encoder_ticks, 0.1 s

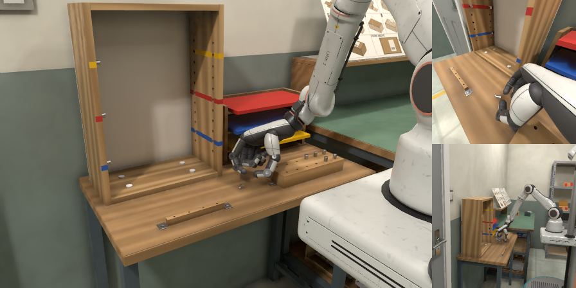R joints 24 48 106 54 59 -115, 570 -12 31, -25 45 -86, 88 47 -1, 8, tips 24 46 155, 25 88 157, 9 62 105, -14 57 93, -30 56 84. Torso joints 515. Base. Camera -181 561 480, 80 -49 -35, -52 -85 0
2321,2589,3251,2660,2719,734,8,24,46,155,25,88,157,9,62,105,-14,57,93,-30,56,84,515,0,0,2048

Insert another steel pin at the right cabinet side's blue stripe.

2338,2624,3211,2622,2775,755,8,23,46,155,25,88,157,9,62,106,-14,57,93,-30,56,84,515,0,0,2048
